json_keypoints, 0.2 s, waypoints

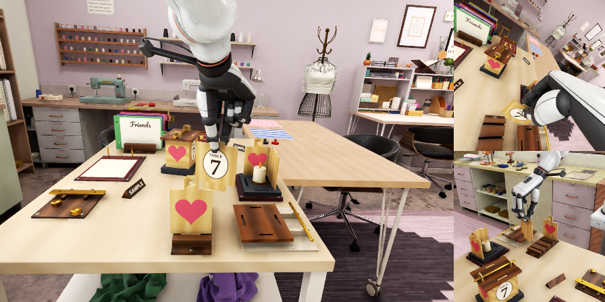R 591 -239 1028, 7 -2 -100, 92 -38 7, 0, tips 21 57 176, 34 76 178, 9 77 178, -15 61 80, -31 59 72. Base. Camera 14 -219 1194, 95 -8 -31, -6 -100 5
{"arm": {"points": [582.6, -237.6, 1147.3, 581.6, -235.7, 1026.9, 600.1, -243.3, 1028.3], "thumb": [21.1, 57.0, 176.4], "index": [34.2, 76.4, 177.8], "middle": [9.5, 77.3, 177.6], "ring": [-14.7, 60.8, 79.7], "little": [-31.2, 59.3, 72.1]}, "base": [0.0, 0.0, 0.000]}

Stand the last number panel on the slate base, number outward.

{"arm": {"points": [600.0, -251.7, 1152.8, 599.6, -251.1, 1032.4, 616.8, -261.2, 1034.0], "thumb": [23.1, 75.6, 169.5], "index": [31.9, 67.2, 174.2], "middle": [8.0, 67.7, 172.9], "ring": [-15.0, 61.3, 79.3], "little": [-30.6, 59.2, 72.1]}}
